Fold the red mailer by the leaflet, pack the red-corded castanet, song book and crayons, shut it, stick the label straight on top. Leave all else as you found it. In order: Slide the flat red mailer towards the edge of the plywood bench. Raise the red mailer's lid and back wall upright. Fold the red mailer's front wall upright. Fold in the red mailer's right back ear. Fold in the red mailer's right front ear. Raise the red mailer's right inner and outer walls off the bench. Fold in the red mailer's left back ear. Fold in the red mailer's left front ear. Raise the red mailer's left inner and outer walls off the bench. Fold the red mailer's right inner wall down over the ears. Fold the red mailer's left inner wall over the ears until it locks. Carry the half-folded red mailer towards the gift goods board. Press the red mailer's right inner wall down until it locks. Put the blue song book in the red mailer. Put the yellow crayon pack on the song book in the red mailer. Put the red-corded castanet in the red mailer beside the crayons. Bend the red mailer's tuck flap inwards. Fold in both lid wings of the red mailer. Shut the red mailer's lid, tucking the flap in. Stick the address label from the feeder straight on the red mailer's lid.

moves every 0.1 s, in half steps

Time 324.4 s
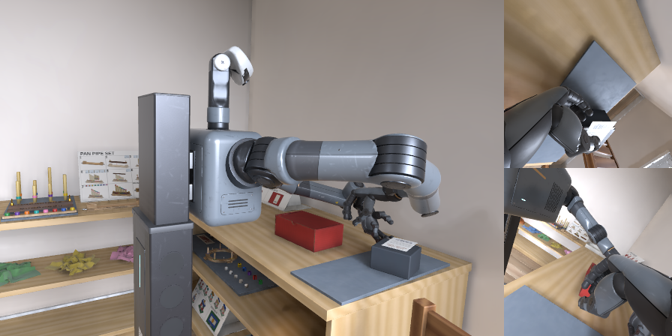C508 R579574504466593517445466576015t517531624i525562624m506562625r487540566e569518407 L623591538533500406501400500039t517481623i526425625m506425624r487460567e519551570

L503528497
L502518499501500498500
L500508500
L501504502500500500500
Le505496488
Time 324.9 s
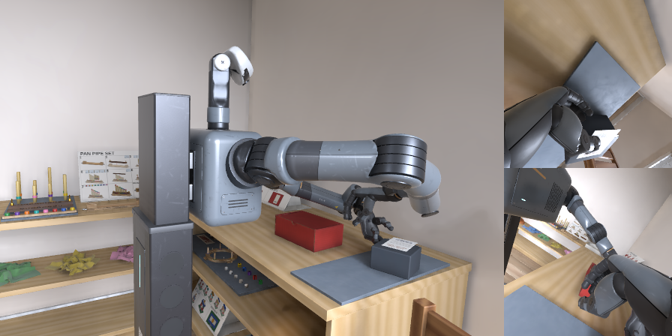C508 R579574505466593517445466576015t517531624i525562624m506562625r487540566e569518407 L623596538533500406500400500039t517481623i526425625m506425624r487460567e522550563

hold
hold
L502500493
L505498490t500496500i500502500m500502500r500500499e504496472
L506494492t500499500i500501500m500501500r500500499e503500476
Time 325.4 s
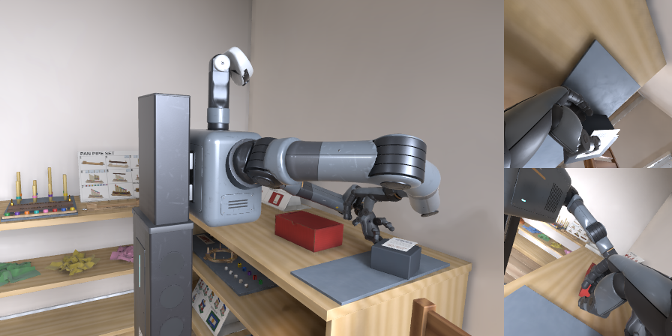C508 R579574505466593517445466576015t517531624i525562624m506562625r487540566e569519407 L624596537533500406500400500038t517481623i526426625m506426624r487460567e523550561

Lt500496500i500502500m500502500e498504494
Lt500501500i500499500m500500501r500500501
L499502502i500499500r500500501
Li500499500m500499500e493506506
hold
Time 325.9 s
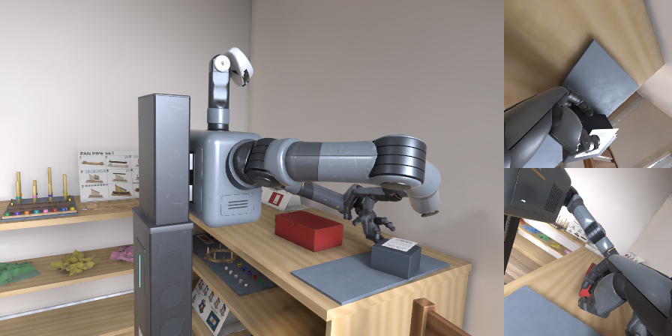C508 R579574505466593517445466576015t517531624i525562624m506562625r487540566e569519407 L624595537533500406500400500037t517480623i526426625m506427625r487460567e523551560

hold
hold
hold
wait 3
Le496508493
L503498497
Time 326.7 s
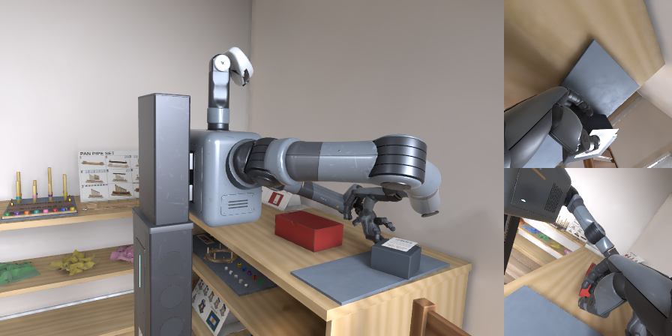C508 R579574504466593517445466576015t517531624i525562624m506562625r487540566e569519407 L624595536533500406500400500038t517480623i526426625m506426624r487460567e522552560

L509494489t500493499i500504499m500503499r500500499
Re500498500 L511494482499500498500t500498500i500502500m500502500e496488522
L511498480500498500500t501492499i500504499m500504499e498480521
L507506483t500502501i500500501m500500501e501476516
L505510482t500498501i500504501m500504501r500500501e504490501
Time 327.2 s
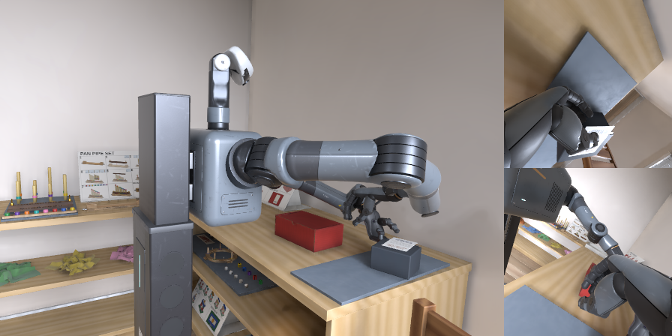C508 R579574504466593517445466576015t517531624i525562624m506562625r487540566e569518407 L626595532533500406500400500029t517475623i526429624m506429624r487460566e522549564

L509500481e506492492
L509500481t501490498i500505499m500505499r500500499
L506500484t500499500i500502500m500502500r500500499
L503500491t499500500i500501500m500501500r500499500
Lt499503501r500500501
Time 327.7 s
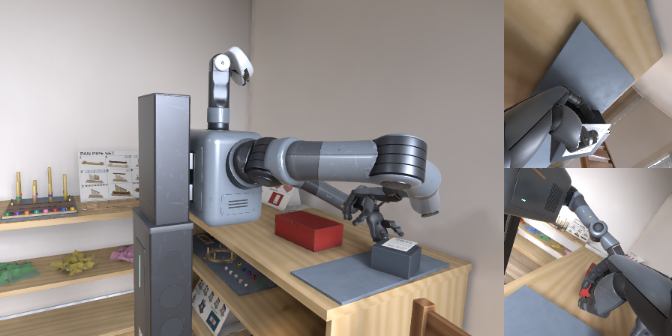C508 R579574504466593517445466576015t517531624i525562624m506562625r487540566e569518407 L628595528534500406500400500021t517471623i525433625m506433625r487460566e523547562

hold
hold
hold
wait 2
Lt500498500i500501500m500501500
Le501492502
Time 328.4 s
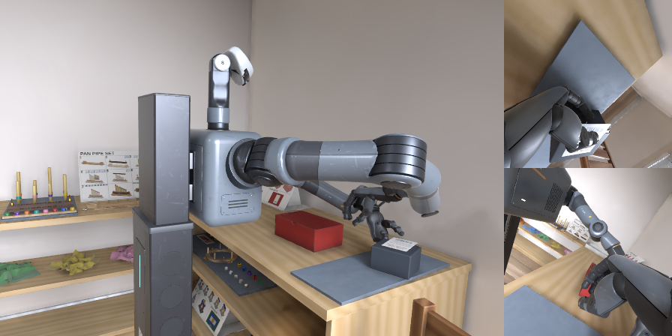C508 R579574504466593517445466576015t517531624i525562624m506562625r487540566e569518407 L628595528534500406500400500023t517473624i525434625m506434625r487460567e523547562

L499498498t500497500i500503500m500502500
Lt500497499
Lt501489497i499507498m500506498r500500498
Lt500498500i500502500m500503500r500500499
Lt501493499i500504499m500504499r500500499
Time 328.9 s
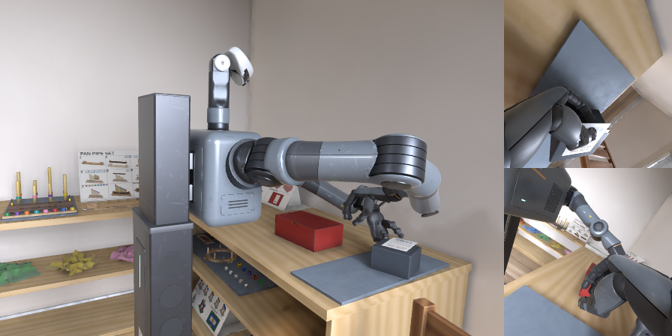C508 R579574504466593517445466576015t517531624i525562624m506562625r487540566e569518407 L628595527534500406500400500009t517465622i525439624m506439624r487460566e524546563

Lt500505502i500499501m500499501r500500501
Lt500498499i500502499m500502499
Lt500502501i500500501m500500501
Lt500496500i500504500m500504500
Lt500498501m500504501
Lt500496500i499506500m500505500
Lt500496500i500505500m500505500
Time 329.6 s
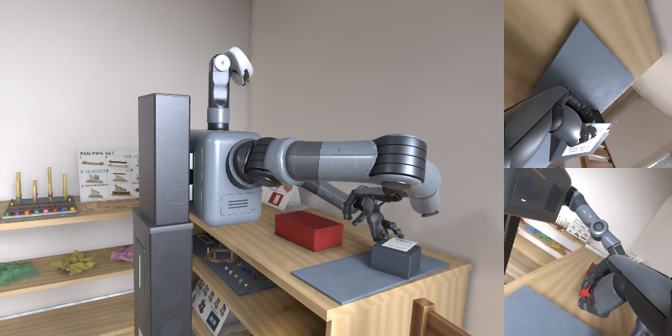C508 R579574504466593517445466576015t517531624i525562624m506562625r487540566e569518407 L628595528534500406500400500004t517463624i524443625m506443625r487460567e524546563

Lt500496500i500505500m500506500
Lt500496500
Lt500494497i500504498m500503498
Lt502479491i499511495m500509494r500500498
Lt505467482i499518491m500515489r500500497
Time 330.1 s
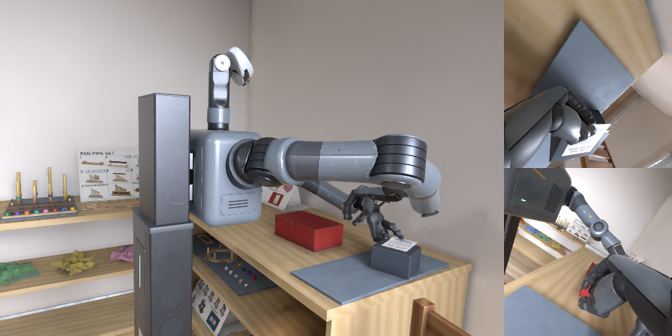C508 R579574504466593517445466576015t517531624i525562624m506562625r487540566e569518407 L628595527534500406500400500000t517460623i524447625m506447625r487460566e524546563

Lt506465480i498520490m500517489
Lm500517489r500500497
Lr500500497
L498498501t506467481
Lr500500497
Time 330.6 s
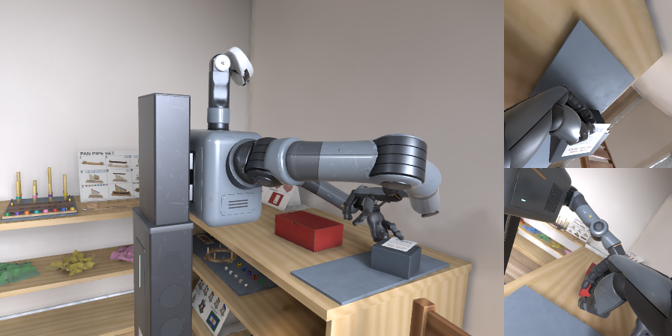C508 R579574504466593517445466576015t517531624i525562624m506562625r487540566e569518407 L628595527534500406500400500000t517458622i524447624m506447624r487460562e524545563

Lm500518489
L499496502
L501494504r500499497e496508495
L502486506e499504498
L504476507e502486506
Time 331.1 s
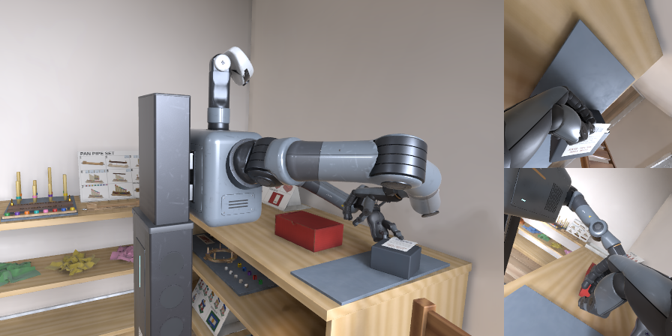C508 R579574504466592517445466576015t517531624i525562624m506562625r487540566e569518407 L628595528533501406501400499000t517458622i524447624m506447625r487459558e524546563

L505460509e504470520
L507440510t506468482i498521489m500520487r500498499e499470525
L508424512t506468482i498520490m500520488e499464532
L500436506e499458532
L501450502
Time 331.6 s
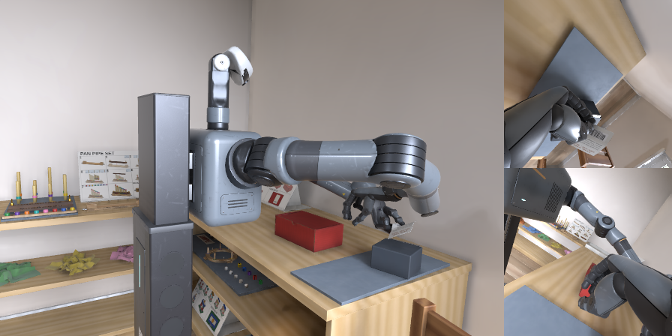C508 R579574505466593517445466576015t517531624i525562624m506562625r487540566e569518407 L629581529534500406500400500000t516456621i524447624m506446625r486457556e524537569

L502464501
L502480499
L500492500
L498500501
hold
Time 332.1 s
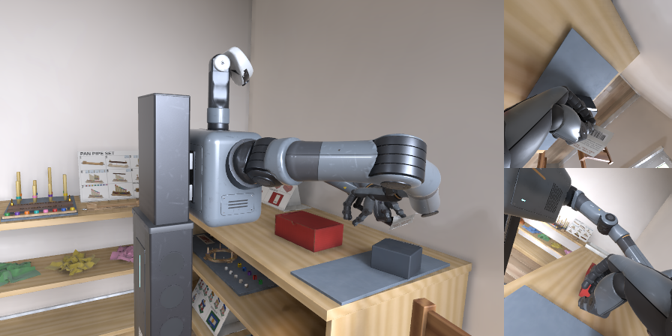C508 R579574504466593517445466576015t517531624i525562624m506562625r487540566e569518407 L630576529534500406500400500000t516456621i524447624m506446625r486457556e524533571

hold
L498500499499498504500
L493498498501494510500
L489494499502490520500
L485490498503488530500
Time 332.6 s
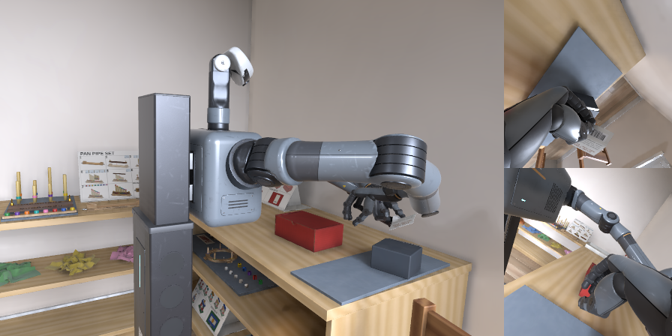C508 R579574504466593517445466576015t517531624i525562624m506562625r487540566e569518407 L629576529536502407506400500000t516456621i524447624m506446625r486457556e524529573

L478490496503484539500
L472486498505478544500
L469484501508474548500
L468482503510474547500
L464482505511472545500
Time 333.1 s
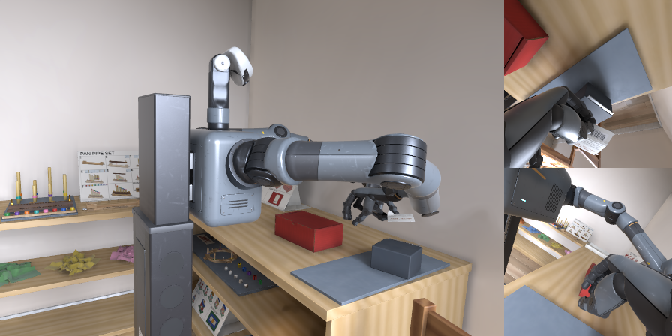C508 R579574504466593517445466576015t517531624i525562624m506562625r487540566e569518407 L622573529550526417547412501000t516456621i524447624m506446625r486457556e523515574

L462482507513470542500e492446502
L461482510515470542500e490454501
L460482512517468541500e491458498
L458482515518468538500e489460499
L458482515519466536500e487460500
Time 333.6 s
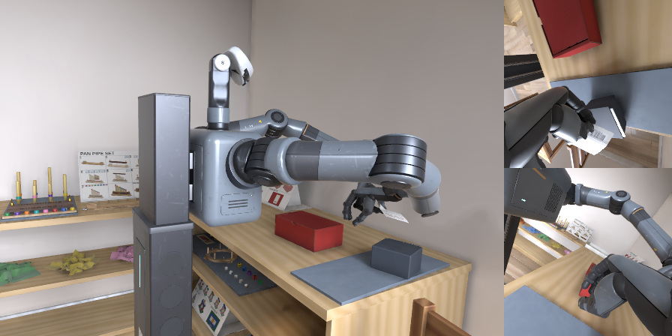C508 R579574504466593517445466576015t517531624i525562624m506562625r487540566e569518407 L612570533556556439575434509000t516456621i524447624m506446625r486457556e520502575

L457484515521464534500t507469482i498521490m500517490e487462500
L455486518522464531500e487462498
L454488520521464529500e486460494
L454486522523462527500e484464496
L454490522524462524500e484468496
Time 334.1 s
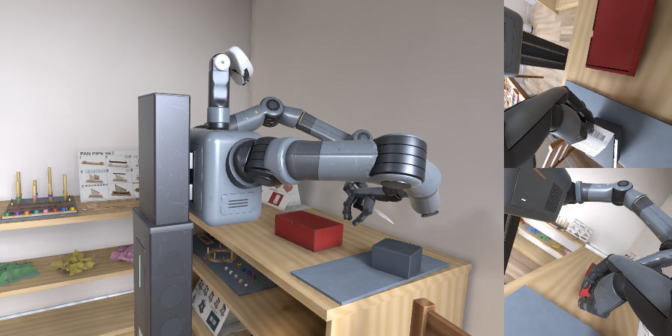C508 R579574504466593517445466576015t517531624i525562624m506562625r487540566e569518407 L599567539553580472585453526000t516456621i524447625m506446625r486457556e515491575

L454492522525460522500e485472500
L453494525525460520500e483472499
L453496525524460518500e484476501
L453496525527458515500e483476499
L454498522526458511500e485478500
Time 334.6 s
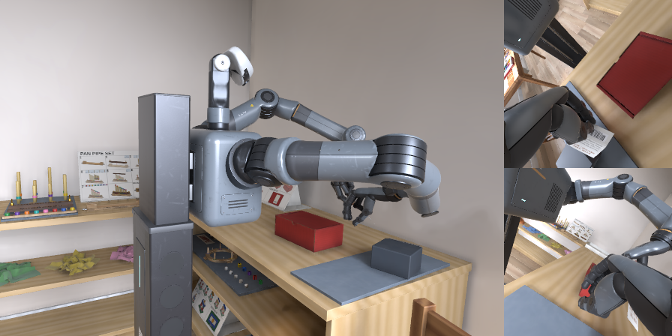C508 R579574504466593517445466576015t517531624i525562624m506562625r487540566e569518407 L588566546543590506580459545000t516456621i524447625m506446625r486457556e511483575

L455502524526458509500e485478500
L455504524527458506500e486482502
L456508521528458502500e485482500
L456510521527458500500e486486502
R505498511500498500500 L458510521525458499500e487484500
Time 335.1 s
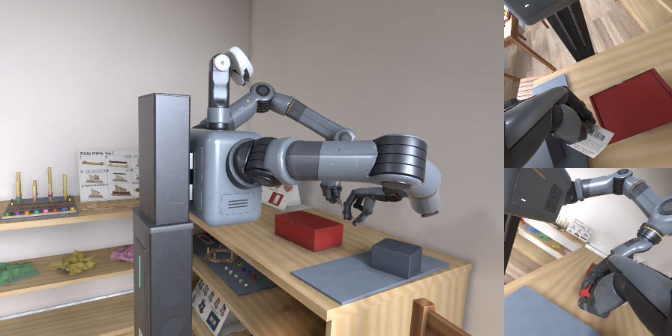C508 R579574504466593517445466576015t517531624i525562624m506562625r487540566e569518407 L574567554527585546558448562000t516456621i524447625m506446625r486457556e507478576

R514498525501494502500 L458512519524456495500e488486502
R527498548502488501500 L460516520525456493500e489486499
R539498568502484501500 L462518520524458491500e492492500
R546498584503480503500 L463518517523460487500e491490498
R547498592503480503500 L465520515520460484500e492492500
